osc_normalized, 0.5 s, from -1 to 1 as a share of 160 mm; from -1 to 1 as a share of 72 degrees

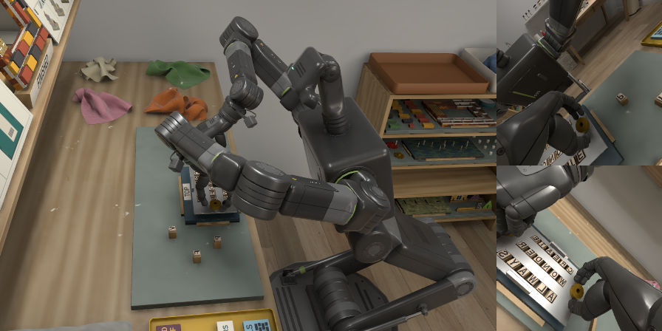R 434 -98 69, -1 0 -100, 99 13 -1, 36, tips 15 21 124, 24 71 126, 6 72 125, -10 41 60, -22 40 55. L 437 88 70, 0 1 -100, 98 -21 0, 36, tips 15 -21 124, 23 -72 125, 6 -72 125, -10 -42 61, -22 -40 55. Base. Camera 593 1049 894, -19 -79 -58, -98 18 8

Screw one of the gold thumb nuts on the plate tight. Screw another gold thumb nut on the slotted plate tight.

[-0.004, 0.003, -0.001, 0.004, 0.001, 0.648, 0.29, -0.001, 0.007, 0.000, 0.000, 0.000, 0.000, 0.000, 0.000, 0.000, 0.001, -0.004, 0.021, -0.001, 0.000, 0.014, 0.002, -0.006, -0.001, 0.001, -0.007, 0.817, 0.28, 0.000, 0.000, 0.000, 0.000, 0.000, 0.000, 0.000, 0.000, 0.000, 0.001, 0.004, 0.022, -0.002, 0.005, 0.020, 0.000, 0.000, 0.000]
